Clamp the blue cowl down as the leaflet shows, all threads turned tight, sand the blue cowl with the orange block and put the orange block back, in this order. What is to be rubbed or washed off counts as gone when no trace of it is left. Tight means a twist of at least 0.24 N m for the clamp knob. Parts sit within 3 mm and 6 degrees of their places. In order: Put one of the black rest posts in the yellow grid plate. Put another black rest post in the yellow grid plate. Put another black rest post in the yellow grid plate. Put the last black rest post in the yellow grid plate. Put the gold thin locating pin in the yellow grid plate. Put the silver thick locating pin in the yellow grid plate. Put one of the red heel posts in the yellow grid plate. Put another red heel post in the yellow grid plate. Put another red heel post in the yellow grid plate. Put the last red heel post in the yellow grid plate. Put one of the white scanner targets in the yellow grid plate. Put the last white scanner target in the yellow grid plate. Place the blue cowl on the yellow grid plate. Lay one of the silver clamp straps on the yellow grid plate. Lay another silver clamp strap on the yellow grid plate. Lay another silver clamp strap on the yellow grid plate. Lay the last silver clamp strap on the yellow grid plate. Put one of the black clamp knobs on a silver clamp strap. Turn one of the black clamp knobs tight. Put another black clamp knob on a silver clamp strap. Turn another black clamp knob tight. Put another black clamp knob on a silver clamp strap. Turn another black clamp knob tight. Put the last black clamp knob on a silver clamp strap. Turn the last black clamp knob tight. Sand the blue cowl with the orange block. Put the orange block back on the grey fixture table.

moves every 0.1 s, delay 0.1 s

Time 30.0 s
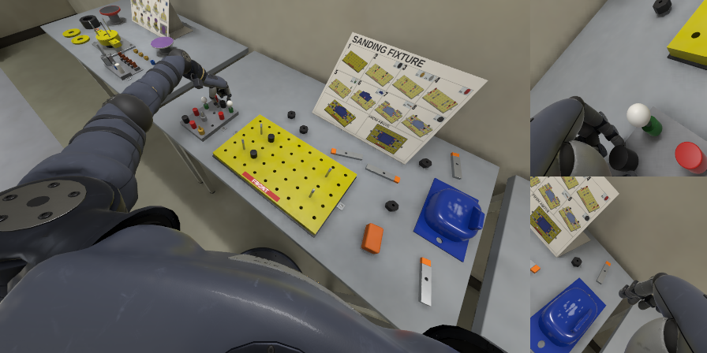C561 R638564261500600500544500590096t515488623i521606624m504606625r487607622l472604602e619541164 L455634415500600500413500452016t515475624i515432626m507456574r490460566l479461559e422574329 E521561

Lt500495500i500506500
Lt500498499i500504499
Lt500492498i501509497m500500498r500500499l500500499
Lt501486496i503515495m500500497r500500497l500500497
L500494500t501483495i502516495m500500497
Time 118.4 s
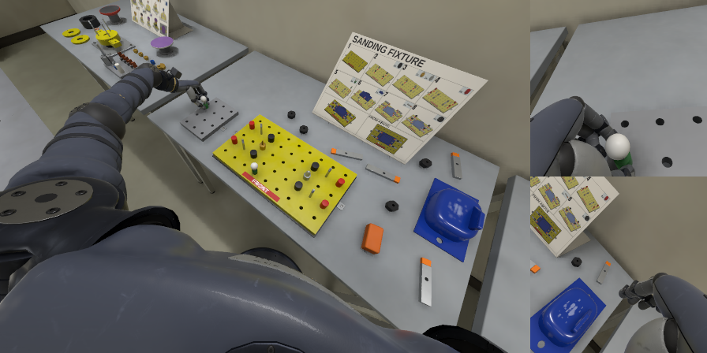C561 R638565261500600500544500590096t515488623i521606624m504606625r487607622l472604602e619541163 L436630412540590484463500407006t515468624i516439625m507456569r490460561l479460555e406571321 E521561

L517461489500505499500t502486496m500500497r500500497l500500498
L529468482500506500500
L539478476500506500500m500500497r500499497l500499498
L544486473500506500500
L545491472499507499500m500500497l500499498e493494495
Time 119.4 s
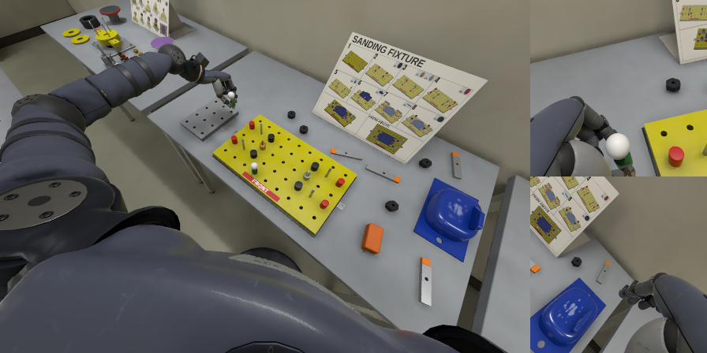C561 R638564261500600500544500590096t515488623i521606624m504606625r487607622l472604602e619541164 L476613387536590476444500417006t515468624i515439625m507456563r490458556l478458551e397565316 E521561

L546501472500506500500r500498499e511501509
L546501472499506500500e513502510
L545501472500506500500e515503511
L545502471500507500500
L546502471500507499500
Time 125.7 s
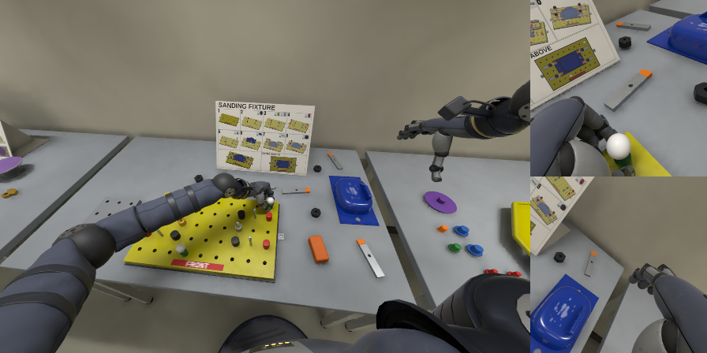C546 R596576335500600500512500599096t515469611i521626610m504628610r487628607l471620589e637546246 L506640345540590481456500410009t515470624i515437625m506455563r490457555l478458551e411590285 E486546

R497519510500517499500t500497498i500501500m500499501 Lt500507500i500493500m500500502r500501502l500501501
R497519510500517499500 L499493500m500501505r500502504l500502504
R497518510500518500500 L499482500i499495500m500503506r500504505l501502506
R497518510500518500500 L500474500i500498500m500501508r500502506l501501503
R497519510500517500500 L500472500i500499500m500500503r500501503l500500502
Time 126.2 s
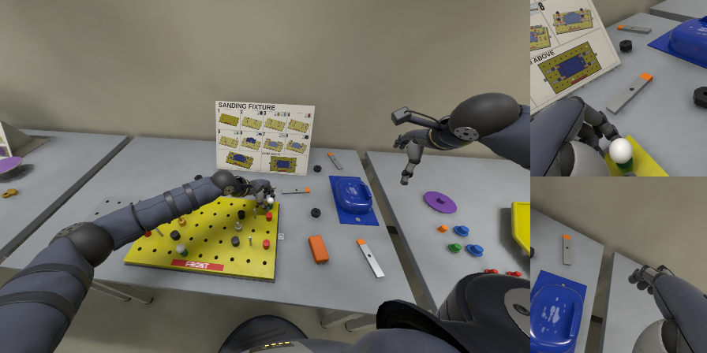C546 R594587342500600500548500588096t515467609i521627610m504627611r487628607l471620589e636548259 L506633345540590481456500410019t515477624i515429625m506458569r490460561l478460556e410587286 E486546

R497519510500517500500 L497472498500500501500m500500502r500500502l500500502
R497519510500518499500 L491471495500498502500m500500502r500500502
R497519509500518499500 L481471490501496502500
R496519509500517500500 L469474483501494503500m500500502r500500502l500500502e469484487
R496518509500517500500 L460476478501493504500m500499502r500500502e463482481
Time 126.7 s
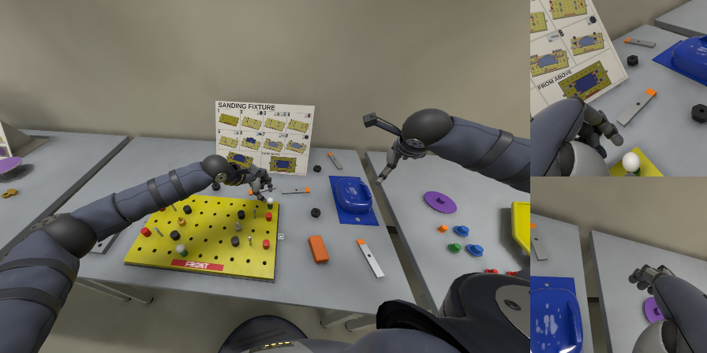C546 R593597346500600500572500569096t515467609i521627610m504627611r487628607l471620589e632555273 L499618342538591484460500408019t515477624i515429625m506457573r490460564l478460558e401579283 E486546

R497518509500518500500 L457479477501493504500l501500501e463484477
R497519509500518499500 L457481477501493504500l501501501e465486474
R497520509500517499500 L457482477501493504500e466485471
R498519509500517500500 L456482477500494504500
R498519509500517500500 L456483476500494504500
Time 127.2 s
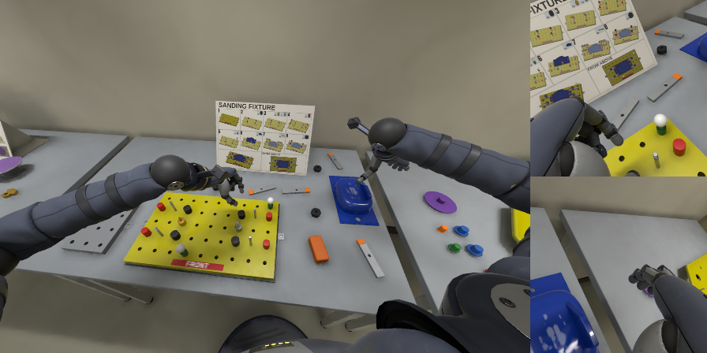C546 R591609352500600500592500538096t515467609i521627610m504627611r487628607l471620589e626562286 L473606329532594492474501403020t514477624i515429625m506457574r490460566l479461560e381571268 E486546

R497519509500517500500e486511519 L456483476500493504500
R497519508500518500500e486510518 L455483476500493504500
R498519508500518500500e486510517 L455484476500493505500
R498520507500517500500 L456484477500493505500
R498517506500515500500 L456484477500493504500
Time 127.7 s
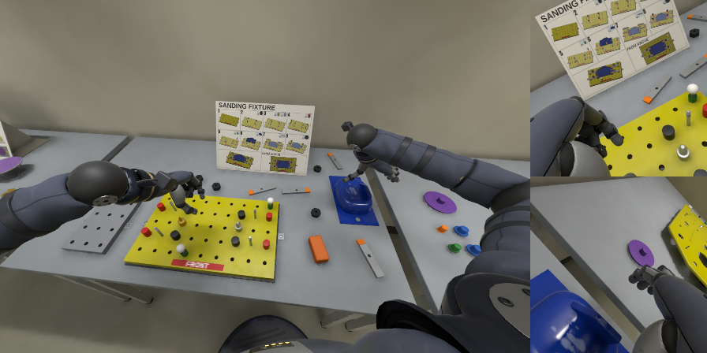C546 R590619357500600500600500508096t515467609i521627610m504627611r487628607l471620589e618568296 L451598317526597497487501401020t515477624i515429625m506457574r490460566l479461560e368562246 E486546

R499514504500512500500 L456484477499493504500
R499509502500508499500 L456484476499493505500
L456484476500493505500
L456484477500493504500
L456484477499493504500
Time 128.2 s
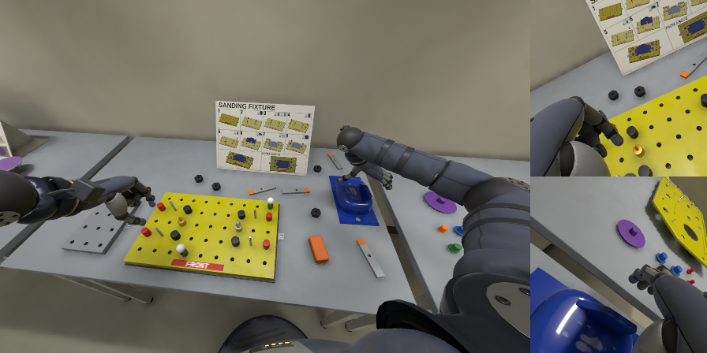C546 R589624358500600500600500492096t515467609i521627610m504627611r487628607l471620589e615571299 L423588303518598501502501400020t515477624i515429625m506457574r490460566l479461560e363555218 E486546

L456485477499493504500
L456485477499493504500
L456485477499493504500
L456485477499493505500
L455486477499493505500e512497467
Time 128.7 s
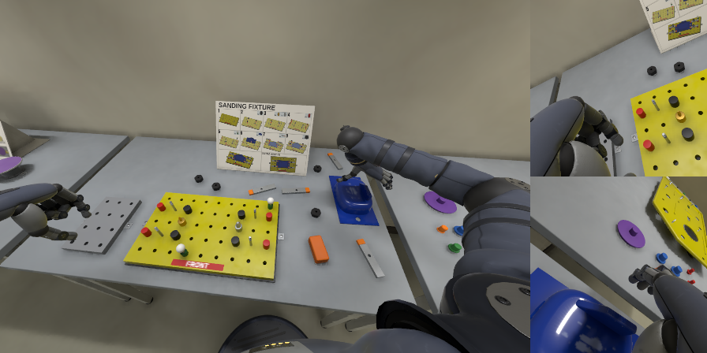C546 R589624358500600500600500493096t515467609i521627610m504627611r487628607l471620589e615571299 L401581292511599502515500401020t515477624i515429625m506457574r490460566l479461560e367549193 E486546

L456486477499493504500e512501470
L456486477499493504500
L456488478499493504500
L460492480498494504500
L469498484499495503500
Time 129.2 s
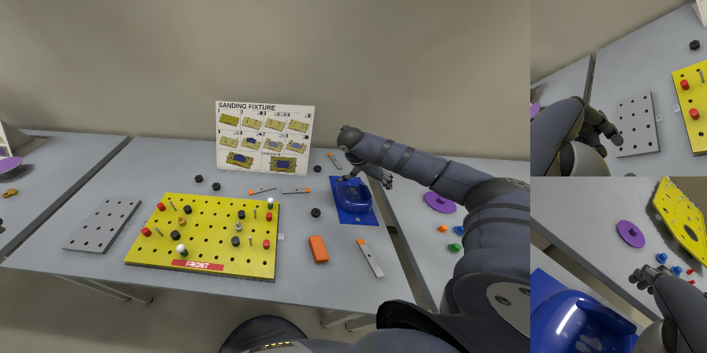C546 R590624358500600500600500493096t515467609i521627610m504627611r487628607l471620589e615571299 L376574279503600501528500404020t515477624i515429625m506457574r490460566l479461560e373549178 E486546

L480502490499496502500
L491502496
hold
hold
hold
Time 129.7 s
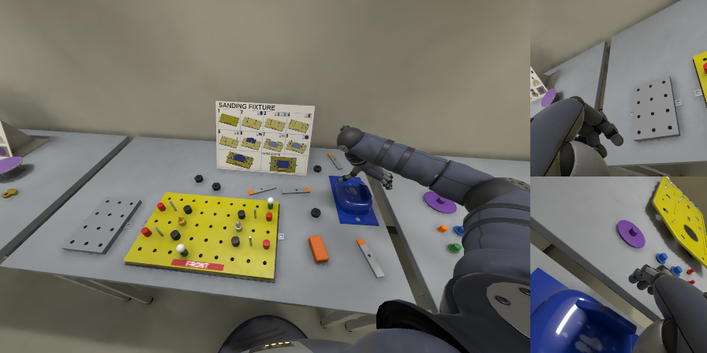C546 R589624358500600500600500493096t515467609i521627610m504627611r487628607l471620589e615571299 L369574275500600500532500405020t515477624i515429625m506457574r490460566l479461560e375548175 E486546

hold
R501510500501500501500
R501521500
R502525500
R501525501t500502503i500495504m500496504r500495504l500498502
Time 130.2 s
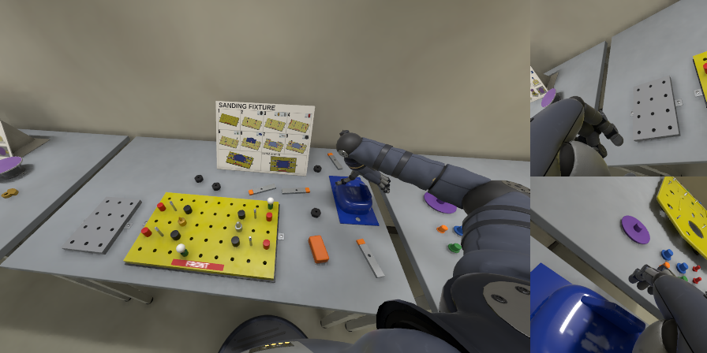C546 R590632358500600500600500493096t515467609i521627610m504627611r487628607l471620589e614574298 L369574275500600500532500405020t515477624i515429625m506457574r490460566l479461560e375548176 E486546

R500524500t500503502i500498501m500499500
R500522500t500509506i500495503m500498501l500499501
R499518500t500503502i500499500
R500514500t500506503i500495503m500497502l500502498
R500507500t500512506i500492504m500494503
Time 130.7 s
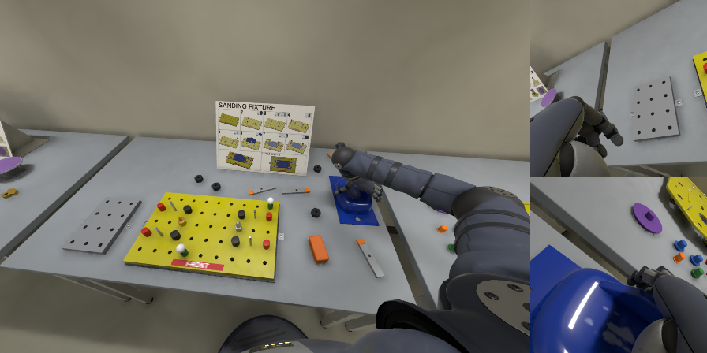C546 R590643358500600500600500493096t515473614i521622613m504624613r487623611l471617592e613578298 L369574275500600500532500405020t515477624i515429625m506457574r490460566l479461560e375548176 E486546

Rt500498499i500502500m500500501r500499501l500499501
Rt500501501i500502499m500502499r500497503l500499501
hold
Rt500503502i500498501m500499501r500496503l500499501
R500500500r500497502
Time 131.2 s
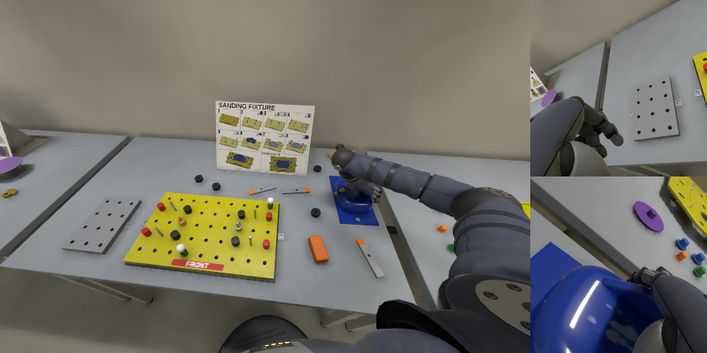C546 R590643358500600500600500493096t515475616i521620614m504623614r488619614l471617593e613578298 L369574275500600500532500405020t515477624i515429625m506457574r490460566l479461560e375548176 E486546

hold
Rt500503501i500498501m500498501r500498501
Rr500498501
hold
Rt500502501i500499501m500499501
Rt500502501m500499501r500499501
Rt500502501i500499501
Rt500503501i500498501m500498501r500498501
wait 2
Rt500503502i500499501m500499501
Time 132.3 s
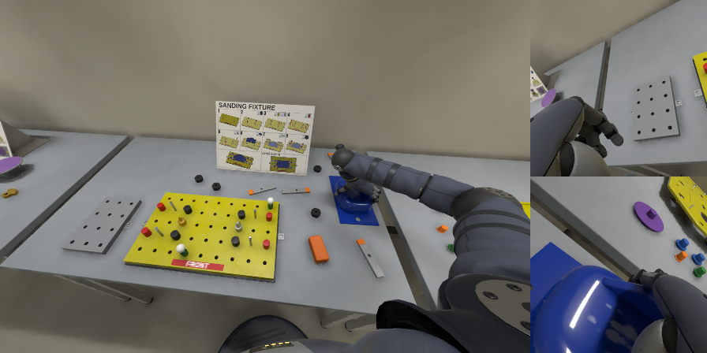C546 R590643358500600501600500493096t515479617i521616617m504619617r488615617l471616593e613578298 L369574275500600500532500405020t515477624i515429625m506457574r490460566l479461560e375548176 E486546

Rt500504502i500498501
Rt500505502m500498501r500499501
Rt501507503i500497502m500498501l500499501
Rt501508503i500496502m500498501
Rt501509503i500495502m500498501r500499501
R500500500t501510504i500494503m500498501r500498501l501499501
Rt500511504i500494503m500498501
Rt500512504i500493503m500497501
R500499500t500514504i500492503m500497501r500497501l500499501
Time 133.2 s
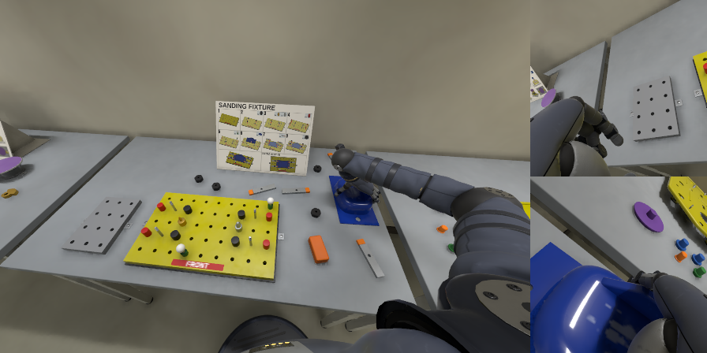C546 R590643358500600501600500493096t515481619i521615618m504615619r488613619l472615594e613578298 L369574275500600500532500405020t515477624i515429625m506457574r490460566l479461560e375548176 E486546

Rt501515504
Rt500516505i499491503m500497501r500496501
Rt500517505m500496501l500499501
Rt500518505i499490504
Rt500520505
Rt500521505i500490504m500496501l500499501
Rt500522505i500489504
Rt499523505i500488504m500495501
R500498500
R500488500t499525506i500487505m500494502r500496501
R498476500500498500500e504488501
R489468497500494500500
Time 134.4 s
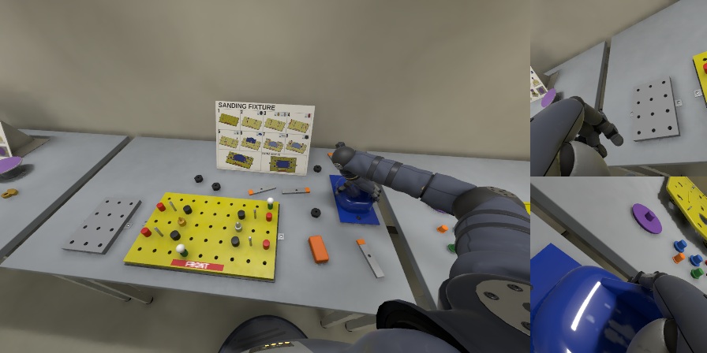C546 R589636358500600501600500495096t515481619i521614619m504614620r487612618l471614595e613576298 L369574275500600500532500405020t515477624i515429625m506457574r490460566l479461560e375548175 E486546

R477465493500489500500
R465471491500486500500
R457478489500485500500e491496511 L499500499
R453484488500485500500e488489516
R452486488500485500500e484484520
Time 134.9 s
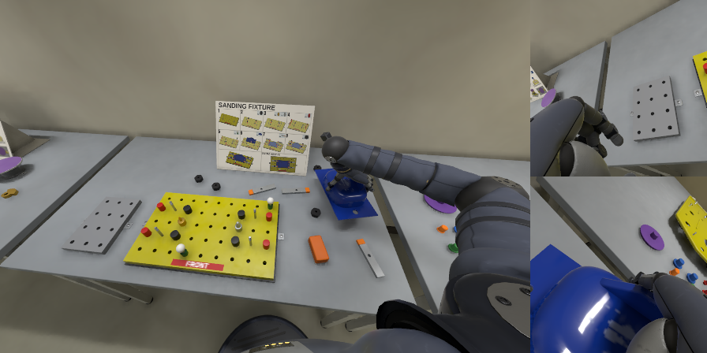C546 R570624353500600501598500519096t515481619i521614619m504614620r487612618l471614595e611571303 L369574275500600500532500405020t515477624i515429625m506457574r490460566l479461560e375548175 E486546

R451488488499485500500e480485522
R452489487499485500500e477485522
R451490487500485500500t499524505i499488504r501496502e476487521
R451490488500485501500e471489521
R451491488499485501500e468485521
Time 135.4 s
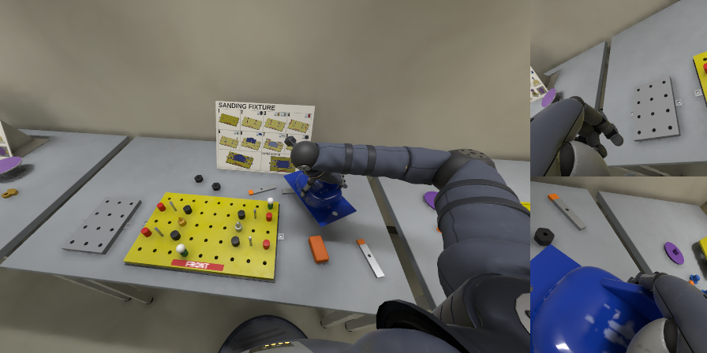C546 R543619347500600500588500547096t515481619i521614619m504614620r488612619l471614595e597564315 L369574275500600500532500405020t515477624i515429625m506457574r490460566l479461560e375548175 E486546

R451491487500485500500r501494502e465478521
R451491487500485500500e460471520
R451492487500484500500e459469517 Le500501500
R451492487500484500500e456469513
R451493487500485501500e458478510
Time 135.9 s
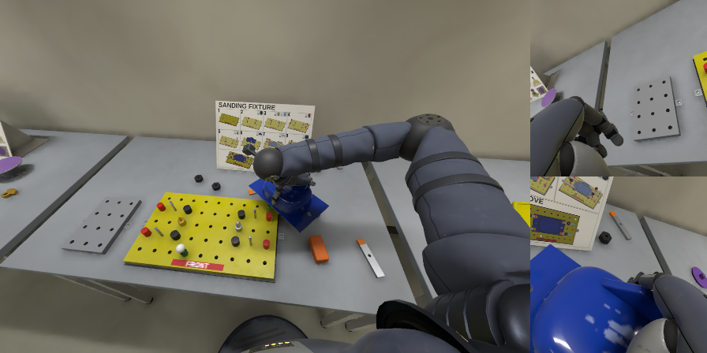C546 R513614339500600500569500573096t515481619i521614619m504614620r488612619l471614595e575549325 L369574275500600500532500405020t515477624i515429625m506457574r490460566l479461560e375549175 E486546

R451493488500485501500e459490507 Le500500501
R451494488500485500500e460496505
R452495487500485500500e459497502
R451494487500485501500
R451495487500485501500
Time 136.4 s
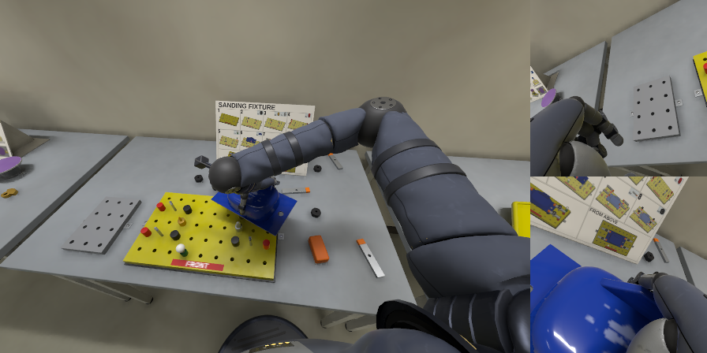C546 R485612332500600500545500589096t515481619i521614619m504614620r488612619l471614595e552545327 L369573275500600500532500405020t515477624i515429625m506457574r490460566l479461560e375549176 E486546

R451497487500485500500
R451500487500485500500e460499494
R452503487500485501500t498524505i500489503m501495501e464501493
R457510489500485501500e470506493
R465518491500486501500e476519494
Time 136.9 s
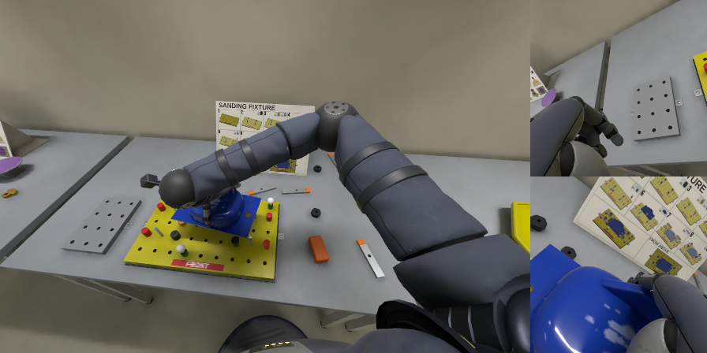C546 R462614326501600500520500598096t515481619i521614619m504614620r488612619l471614595e531547324 L369574275500600500532500405020t515477624i515429625m506457574r490460566l479461560e375549176 E486546

R480522495500491501500e489527497 Le500500500
R494521498500495501500e498528499
R500513500
Rr500493502l501500499
hold
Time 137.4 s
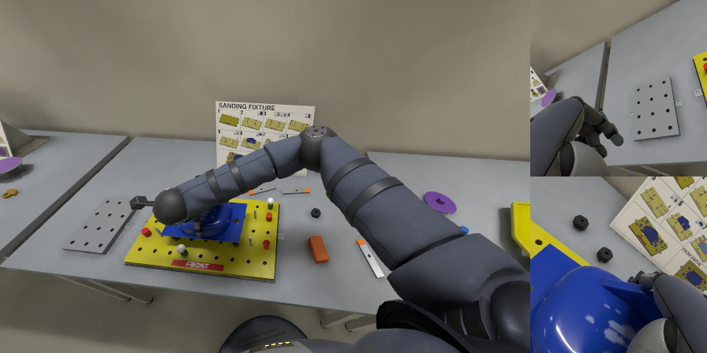C546 R456623325500600500511500599096t515481619i521614619m505614620r488612619l472614595e528558323 L369574275500600500532500405020t515477624i515429625m506457574r490460566l479461560e375549175 E486546

hold
Ri499490504l500498502
R502501501500500502500
R503503501
R502504501499499502500
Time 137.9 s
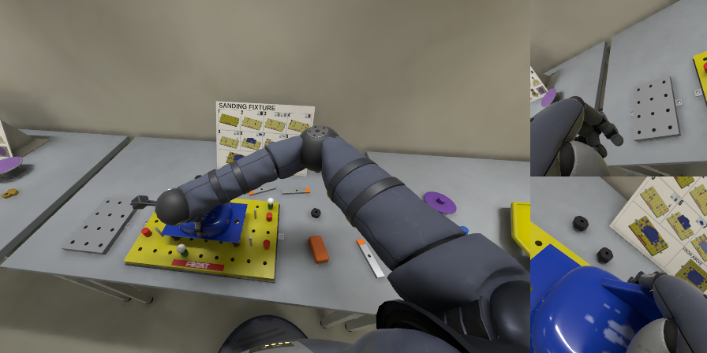C546 R456624325498600499510501599096t515481619i521614619m504614620r488611619l472612597e529558324 L369574275500600500532500405020t515477624i515429625m506457574r490460566l479461560e375549175 E486546

R501504500m500494501l500500499
R501505500
R500505500
R500504500
R500504499
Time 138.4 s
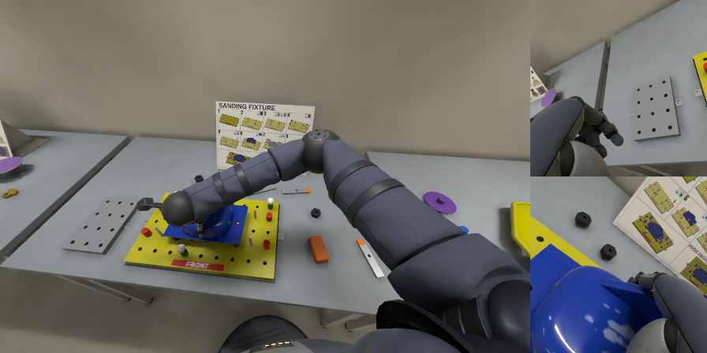C546 R456628326498600499510501600096t516481619i521614619m504614620r488611619l471611597e530560324 L369574275500600500532500405020t515477624i515429625m506457574r490460566l479461560e375549175 E486546

R500504499t496525505r501493502l500502498
R500504500
R500504500
R500505500
R501504500
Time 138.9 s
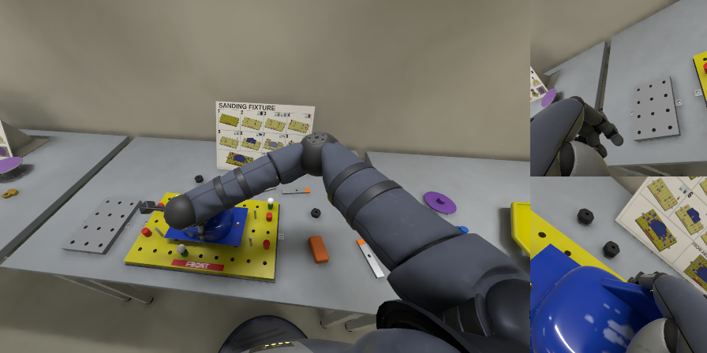C546 R456630326497600499510501600096t516481619i521614619m504614620r488611619l471612597e530562323 L369574275500600500532500405020t515477624i515429625m506457574r490460566l479461560e375549175 E486546

hold
Rt496525505r501492503l501503498
hold
hold
R500501500t497516504i500493502m500496501r500495502l500502498
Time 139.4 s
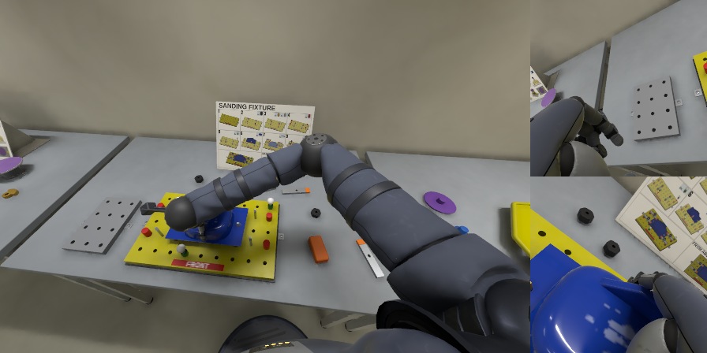C546 R456631326498600500510501600096t515481619i521614619m504614620r488612619l472615594e530563324 L369574275500600500532500405020t515477624i515429625m506457574r490460566l479461560e375549176 E486546

R500500500t500504501i500498500m500499500r500499500l500500501
Rt501499499i500501499m500501499r500501499
R500499500
R500497500t499498499i500502499m500502499r500501499l500501499
R500495500t499499500i500501500m500501500
R500494500t502496498i500504498m500503498r500504498l500503497
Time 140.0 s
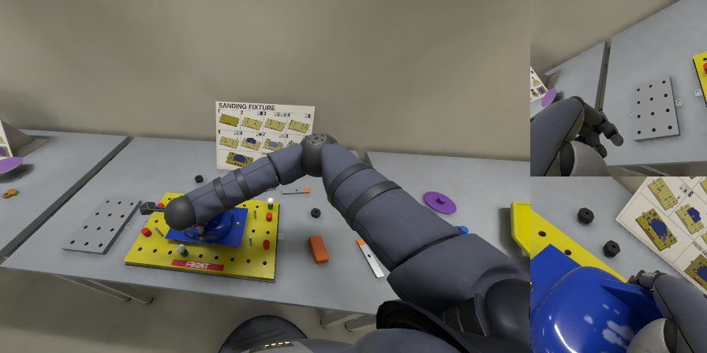C546 R456629326497600499510501600096t515479618i521617617m504617618r488614618l472614595e530562324 L369574275500600500532500405020t515477624i515429625m506457574r490460566l479461560e375549176 E486546

R501493500t501496498r500505497l499505496
R501491500t499494496i500505496m500505496r500507495l499505495
R500491500t497495497m500505497r500507494l499504496
R500494500t499496497l499504496
Rl499503497
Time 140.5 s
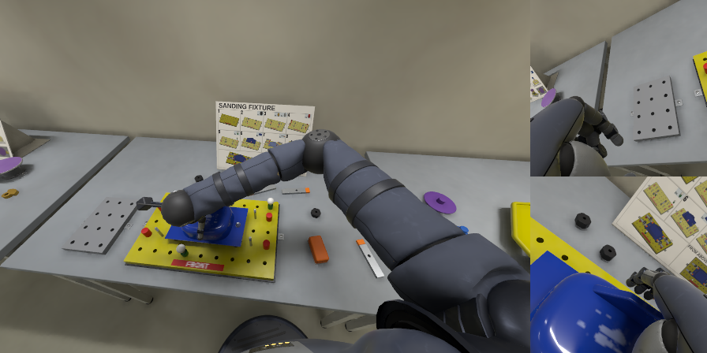C546 R456626326497600499510501600096t515471614i521622613m504622614r488623611l472617593e531560324 L369574275500600500532500405020t515477624i515429625m506457574r490460566l479461560e375549176 E486546

Rm500501500
hold
R500499500
R500494499
R500488499e500489501
R500480500
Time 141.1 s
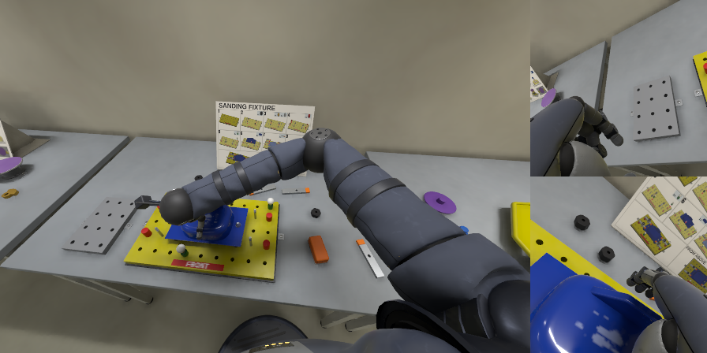C546 R456621325497600499510501600096t515471613i521622613m504623614r488623611l472618591e531557324 L369574275500600500532500405020t515477624i515429625m506457574r490460566l479461560e375549176 E486546

R500474500
R500474500
R501478500
R501488500
hold
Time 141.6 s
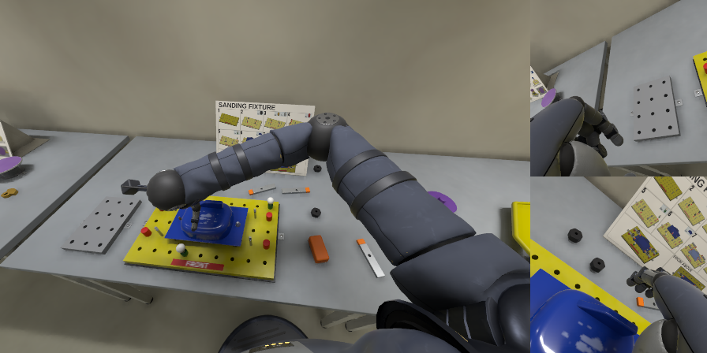C546 R456611325497600499510501600096t515471613i521622613m504623614r488623611l471618591e532551325 L369574275500600500532500405020t515477624i515429625m506457574r490460566l479461560e375549176 E486546

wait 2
R500500500t500502502i499498502m500493502r500499501
Rt500506505i497493506m500463502r499476507l500493505
Rt500511508i495487509m501432484r500436496l502463515
Rt499514508i495485508m502433465r502424470l506430499
Rt501512505i497489505m501458460r503445452l507430467
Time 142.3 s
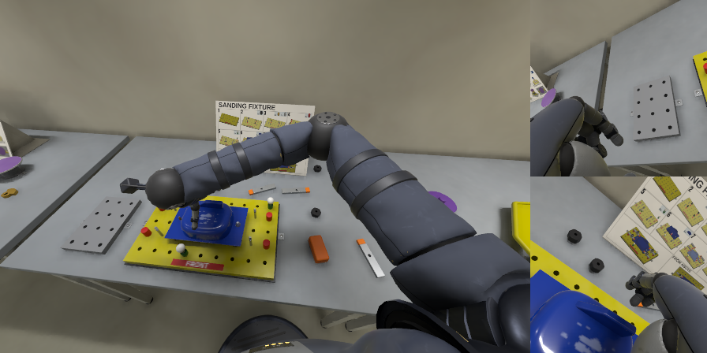C546 R456611325497600499510501600096t515478619i517614620m505570610r487578615l473596605e532551325 L369574275500600500532500405020t515477624i515429625m506457574r490460566l479461560e375549176 E486546

Rt500507503r502477463l505458456
Rr501495483l502490468
Rm500499496r500499496l501499491
Rr500500498l501500498
Rr500500498l500500498
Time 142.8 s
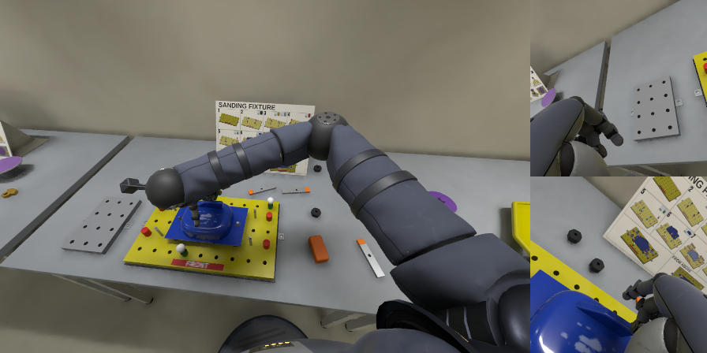C546 R456611325497600499510501600072t515488623i515606623m506544574r490540569l479539561e532551325 L369574275500600500532500405020t515477624i515429625m506457574r490460566l479461560e375549176 E486546

Rl500500498
Rr500500498l500500498
Rr500500498l500500499
hold
R501498500500499500500t500504501i500490502
R507491499500494500500t500512502i500482499
R515485498500487500500t500511501i500483496
R528489495500480500500t500512499i500487488
